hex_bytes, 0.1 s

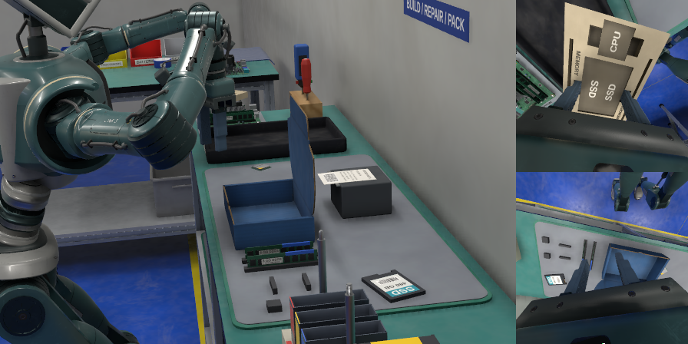R -109 435 1535, -1 100 0, -53 0 85, 48. L -175 508 2276, -2 100 0, -64 -1 -77, 70. Base. Camera 684, -2 31 95, 100 6 0

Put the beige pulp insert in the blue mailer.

8008008008008008009118E58AA82F801803885664800800800
